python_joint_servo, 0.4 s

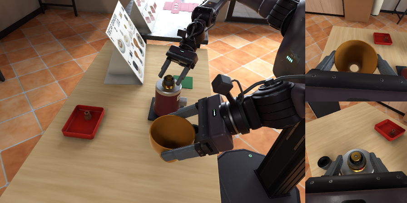R joints 107 74 -115 126 -25 -6 -87, 522 -132 170, 58 58 -58, 71 -71 0, 68. L joints 121 70 -108 117 -46 -14 -62, 604 229 284, 79 -24 -56, -29 -96 0, 94. Torso joints 661. Base. Camera 693 513 641, -12 -74 -67, -99 15 2
right.servo_j([1.871, 1.285, -2.010, 2.203, -0.444, -0.107, -1.524])
right.gripper.move(0.068)
left.servo_j([2.117, 1.228, -1.893, 2.048, -0.802, -0.241, -1.088])
left.gripper.move(0.094)
torso.move(0.661)
base.move(0.000, 0.000, 0.000)

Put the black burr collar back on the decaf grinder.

right.servo_j([1.883, 1.289, -1.999, 2.206, -0.461, -0.099, -1.512])
right.gripper.move(0.076)
left.servo_j([2.117, 1.229, -1.892, 2.049, -0.802, -0.241, -1.087])
left.gripper.move(0.088)
